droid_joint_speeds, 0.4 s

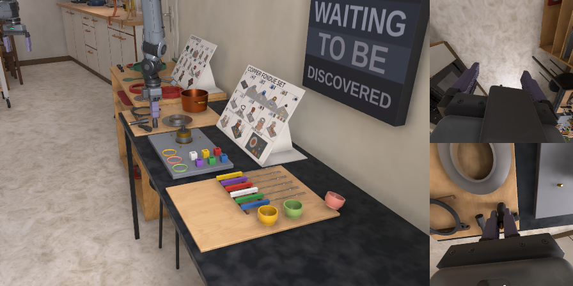R joints 23 73 -99 88 -15 -13 -45, 152 -505 73, 0 0 -100, -63 -78 0, 15. L joints -38 -7 14 134 35 -96 -20, 181 350 261, 0 0 -100, 50 -87 0, 94. Torso joints 648. Base. Camera -1086 -1457 633, 80 43 -41, 47 -88 1

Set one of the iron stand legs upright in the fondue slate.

[0.09, 0.29, -0.04, 0.07, -0.02, 0.20, -0.97, 0.91, 0.00, 0.00, 0.00, 0.00, 0.00, 0.00, 0.00, 0.00, -0.001, 0.000, 0.000, 0.000]
